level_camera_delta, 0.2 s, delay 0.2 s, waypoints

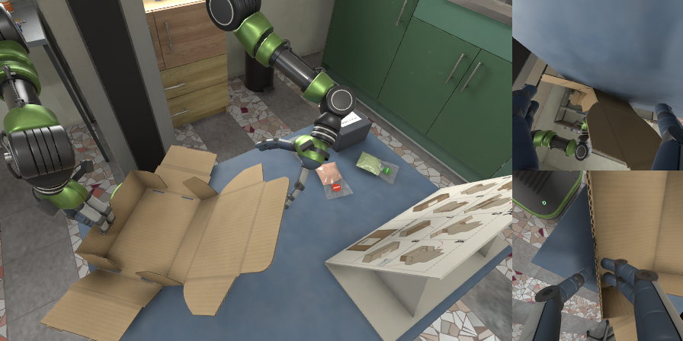R -327 581 323, 30 95 -7, 93 -31 -22, 10, tips 0 -13 145, 12 13 147, -12 14 146. L 57 574 470, -80 57 -19, 35 17 -92, 126, tips 0 89 137, 12 -88 138, -12 -88 138. Base. Camera 640, 2 77 64, 100 -3 0

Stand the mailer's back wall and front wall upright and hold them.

R509500510500508500490t500508500i500492500m500494500 L500500500499499500500t500500500i500500500m500500500 B500500500
